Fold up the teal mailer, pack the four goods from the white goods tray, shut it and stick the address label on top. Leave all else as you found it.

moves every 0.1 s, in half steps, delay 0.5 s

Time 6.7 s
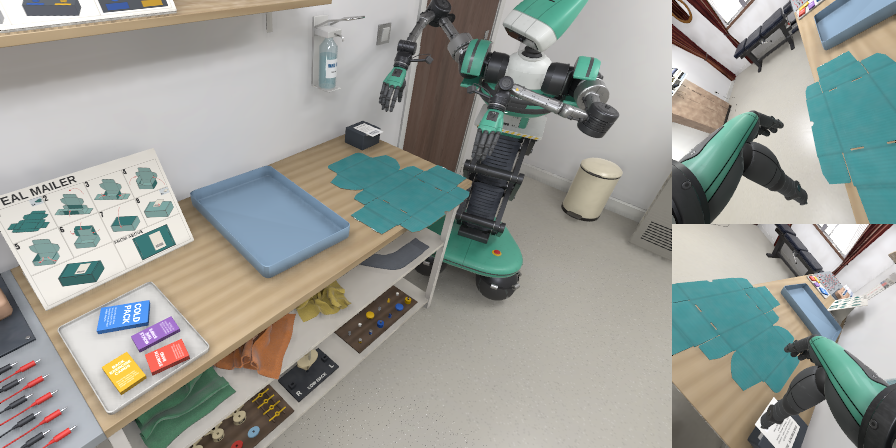C538 R571661657501600500455500411096t515488623i521606624m504606625r487607622l472604602e619591751 L636667579499600500545501589096t515512623i521394624m504394625r487393622l472396602e728636577

hold
B500501499
B501505495
B503510489
B504515482
B506520477
B507525471
B509530466
B510534461
B511538456
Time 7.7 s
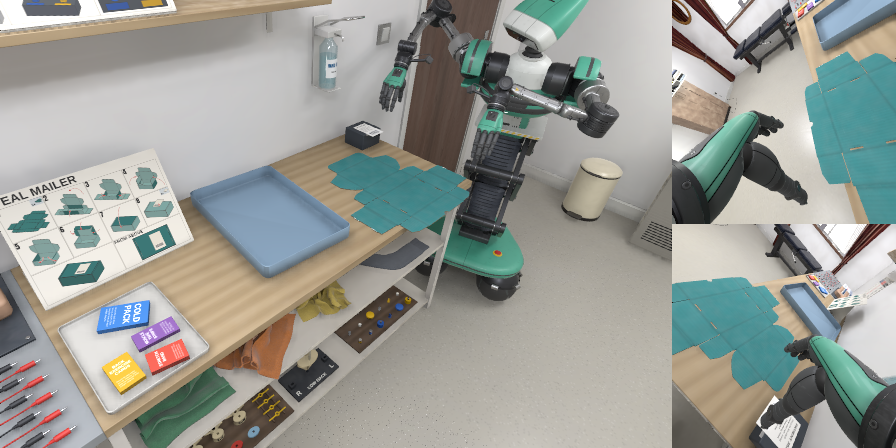C538 R572661658501600499453500412096t515488623i521606624m504606625r487607622l472604602e622591751 L635667580499600499547501588096t515512623i521394624m504394625r487393622l472396602e728636575

L502500498 B513542450
B515547445
B516551441
B517554437
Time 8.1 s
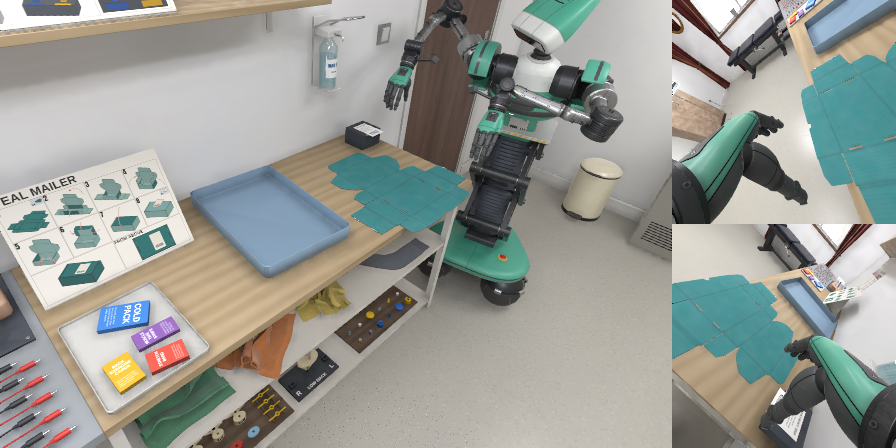C538 R578661662501600499447500415096t515488623i521606624m504606625r487607622l472604602e635591751 L635667578499600500554501584096t515512623i521394624m504394625r487393622l472396602e727636567

R502498498 B518557433
B520561430
B521564426
B522566423
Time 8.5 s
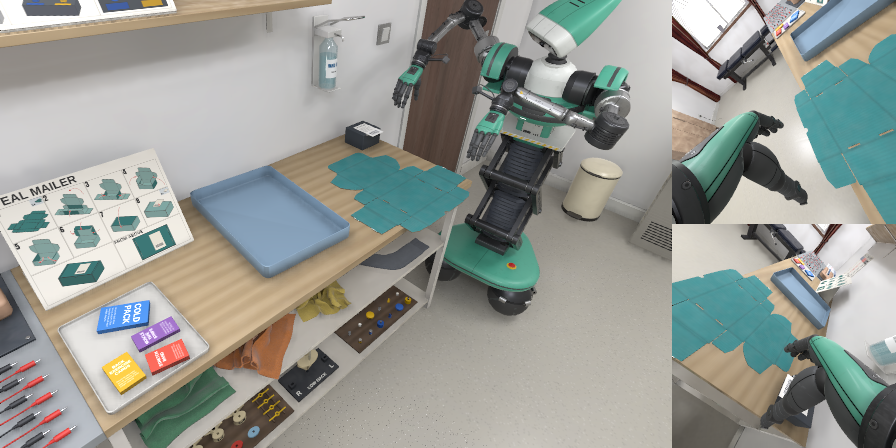C538 R589661667501600499435500424096t515488623i521606624m504606625r487607622l472604602e657591747 L634667577499600500565501576096t515512623i521394624m504394625r487393622l472396602e723636552

B523568420
B523570419
B524571416
B525572415
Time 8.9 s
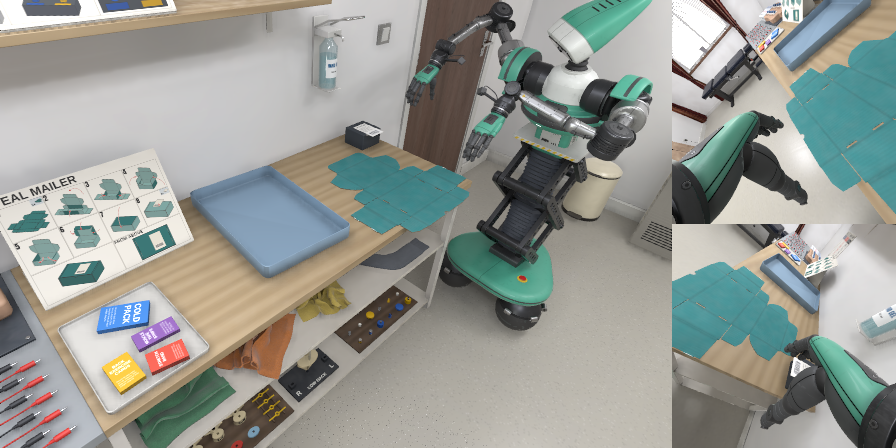C538 R605661672501600499422500437096t515488623i521606624m504606625r487607622l472604602e687591737 L632667574499600500578501562096t515512623i521394624m504394625r487393622l472396602e715636533

B526573413
B525574413
B525575413
B525575413
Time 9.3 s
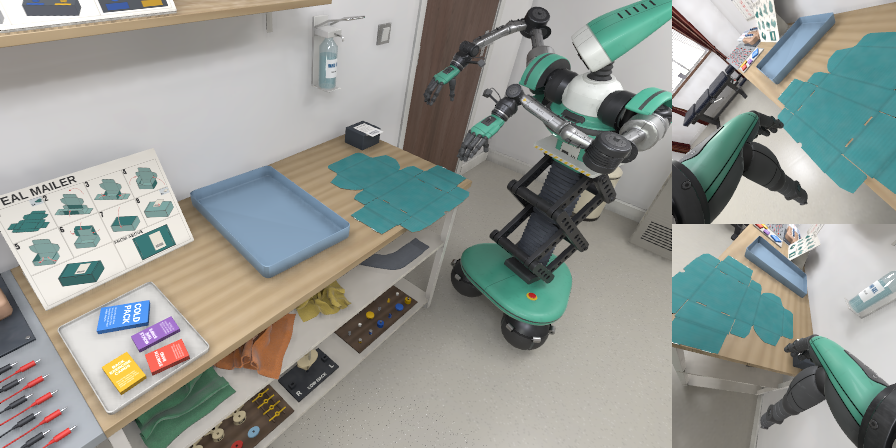C538 R625661673500600499410500457096t515488623i521606624m504606625r487607622l472604602e720591718 L629667572499600500590501543096t515512623i521394624m504394625r487393622l472396602e700636513

B526574413
B525573414
B525572415
B524571417
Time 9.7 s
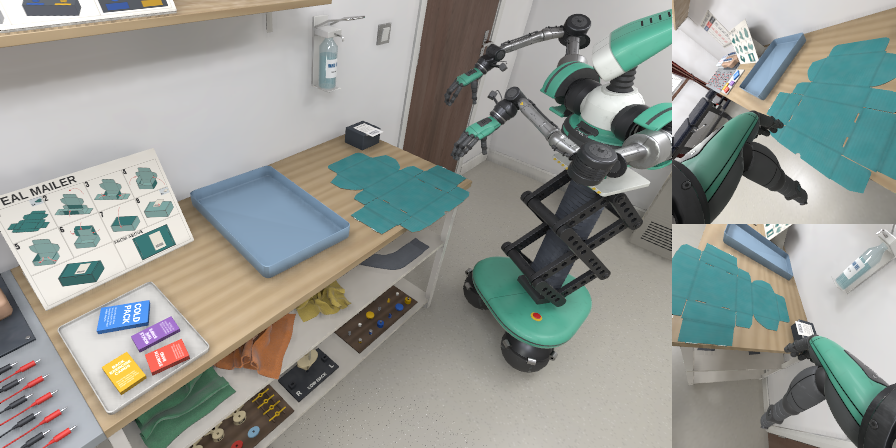C538 R646661669500600499402500480096t515488623i521606624m504606625r487607622l472604602e749591690 L625667571499600500598501519096t515512623i521394624m504394625r487393622l472396602e680636496

B524569419
B522567421
B521565423
B520563427
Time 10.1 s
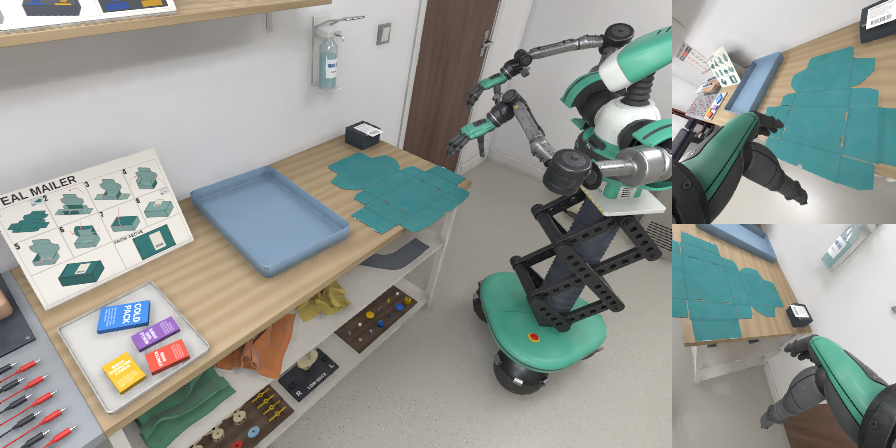C538 R666661660500600499400500505096t515488623i521606624m504606625r487607622l472604602e771591655 L621667570499600501600501494096t515512623i521394624m504394625r487393622l472396602e655636484

B520560431
B518557434
B517553438
B515549442
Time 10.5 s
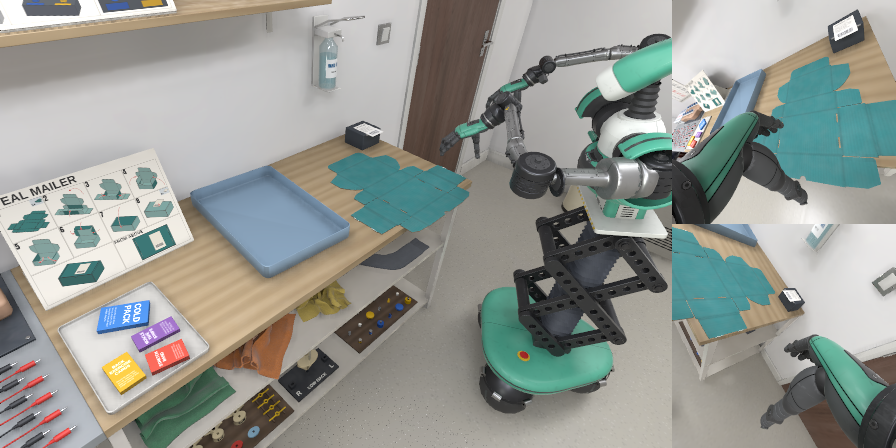C538 R682661648500600499404500529096t515488623i521606624m504606625r487607622l472604602e783591618 L616667570499600501596501471096t515512623i521394624m504394625r487393622l472396602e630636479

B514545447
B513542452
B511538457
B510533462
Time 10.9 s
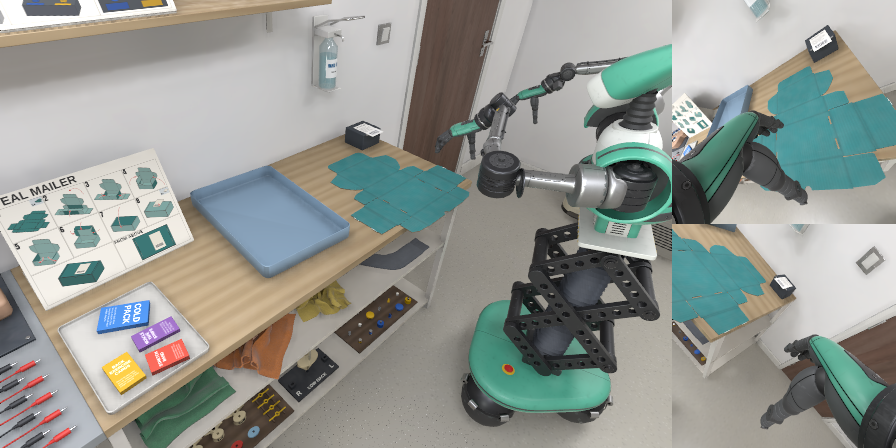C538 R693661634499600499412500547096t515488623i521606624m504606625r487607622l472604602e786591584 L613667571500600501588501452096t515512623i521394624m504394625r487393622l472396602e608636479

B508528467
B507523473
B505518479
B504513485
